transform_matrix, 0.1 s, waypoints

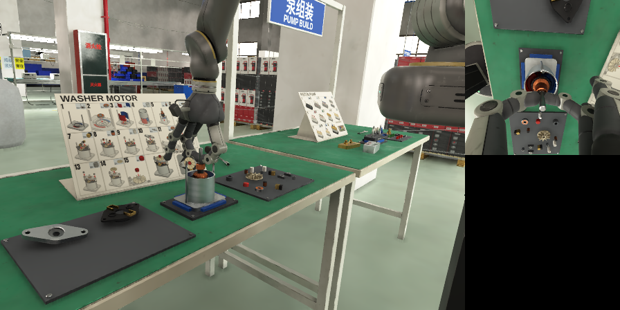R 559 -3 112, 4 -2 -100, 95 -32 4, 4, tips 0 -16 157, 30 98 176, 0 11 160, -30 94 176. Base. Camera 184 688 328, 37 -90 -24, -92 -39 5
matrix: 0.322 0.946 0.040 0.559 0.947 -0.322 -0.017 -0.003 -0.003 0.043 -0.999 0.112; gripper: 0.004; thumb: 0.000 -0.016 0.157; index: 0.030 0.098 0.176; middle: 0.000 0.011 0.160; ring: -0.030 0.094 0.176
base: 0.000 0.000 0.000

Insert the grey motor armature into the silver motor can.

matrix: 0.322 0.946 0.030 0.559 0.947 -0.322 -0.012 -0.004 -0.001 0.032 -0.999 0.103; gripper: 0.000; thumb: 0.000 -0.005 0.152; middle: 0.000 -0.006 0.150
base: 0.000 0.000 0.001
